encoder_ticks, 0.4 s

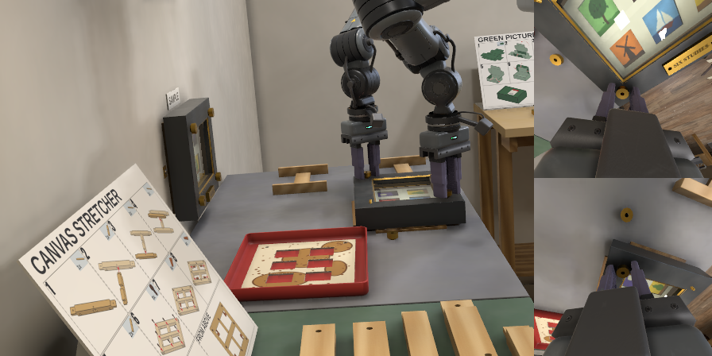R joints 86 42 -124 105 -54 -12 -150, 405 -247 949, 0 0 -100, -87 -49 0, 29. L joints 73 1 -115 107 -71 -23 147, 252 -26 951, 0 0 -100, -75 -66 0, 29. Torso joints 596. Base. Camera 431 1524 1349, 11 -97 -22, -99 -9 -10
3022,2531,635,3242,1429,1909,344,29,2882,2056,745,3262,1242,1786,3719,29,596,0,0,2048

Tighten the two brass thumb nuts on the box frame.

3033,2527,619,3245,1439,1913,224,0,2865,2062,761,3260,1224,1774,3836,1,596,0,0,2048
